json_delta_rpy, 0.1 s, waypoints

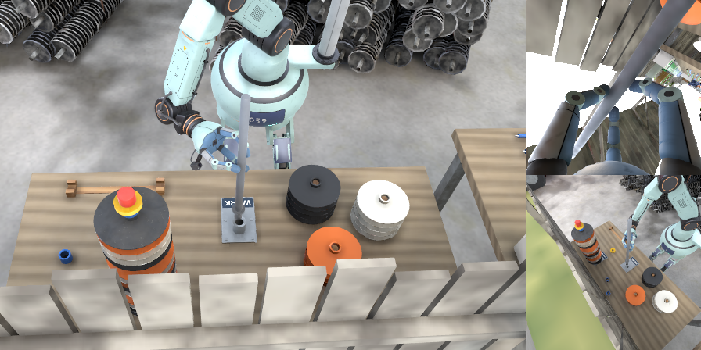R 438 -106 309, 75 66 1, -66 75 1, 36, tips 0 -14 149, 28 17 146, -27 17 147. Base. Camera 1224 -177 1335, -59 10 -80, 7 99 7

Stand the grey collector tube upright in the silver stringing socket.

{"arm": {"position": {"x": -0.1, "y": 1.0, "z": -2.0}, "rotation": {"roll": 0.0, "pitch": 0.1, "yaw": 0.0}, "grip": 0.15, "thumb": {"thumb_x": 0.0, "thumb_y": 18.6, "thumb_z": -9.3}, "index": {"index_x": -2.8, "index_y": -12.1, "index_z": -2.8}, "middle": {"middle_x": 4.7, "middle_y": -14.1, "middle_z": -3.4}}, "base": {"forward": 0.0, "left": 0.4, "turn_left": 0.0}}
